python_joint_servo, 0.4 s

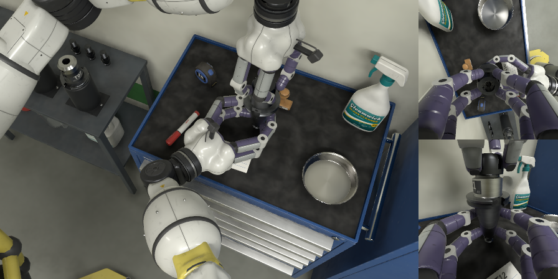R joints 107 -14 -119 90 19 -71 -150, 815 321 1035, 93 34 -16, 34 -94 1, 52, tips 29 -38 234, 29 40 234, -29 31 233, -29 -29 232. L joints 112 31 -90 68 -76 105 -110, 824 323 1179, 3 -5 -100, -86 -52 0, 21, tips 31 23 232, 29 -24 232, -29 -30 233, -29 32 234. Torso joints 583. Camera 512 -135 1987, 14 41 -90, 94 -35 -1
right.servo_j([1.870, -0.243, -2.082, 1.562, 0.330, -1.239, -2.616])
right.gripper.move(0.052)
right.move_thumb(0.029, -0.038, 0.234)
right.move_index(0.029, 0.040, 0.234)
right.move_middle(-0.029, 0.031, 0.233)
right.move_ring(-0.029, -0.029, 0.232)
left.servo_j([1.947, 0.544, -1.568, 1.180, -1.322, 1.825, -1.923])
left.gripper.move(0.021)
left.move_thumb(0.031, 0.023, 0.232)
left.move_index(0.029, -0.024, 0.232)
left.move_middle(-0.029, -0.030, 0.233)
left.move_ring(-0.029, 0.032, 0.234)
torso.move(0.583)

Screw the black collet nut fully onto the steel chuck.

right.servo_j([1.866, -0.239, -2.082, 1.563, 0.323, -1.239, -2.607])
right.gripper.move(0.038)
right.move_thumb(0.029, -0.009, 0.224)
right.move_index(0.029, -0.003, 0.217)
right.move_middle(-0.029, 0.002, 0.223)
right.move_ring(-0.029, 0.001, 0.220)
left.servo_j([1.919, 0.531, -1.529, 1.145, -1.335, 1.859, -2.460])
left.gripper.move(0.006)
left.move_thumb(0.030, 0.008, 0.226)
left.move_index(0.029, 0.000, 0.222)
left.move_middle(-0.029, 0.000, 0.221)
left.move_ring(-0.029, -0.001, 0.221)
